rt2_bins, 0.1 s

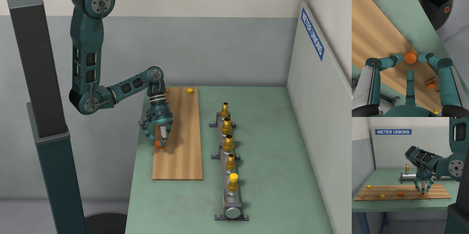R 268 -27 873, 0 0 -100, 4 100 0, 41, tips 0 -29 152, 25 14 153, -25 15 152. Base. Camera -158 -1288 1960, 29 75 -60, 93 -36 0

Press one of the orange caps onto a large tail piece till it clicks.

0 128 128 128 128 128 128 183 128 128 128 128 128 128 128 128 128 128 128 128
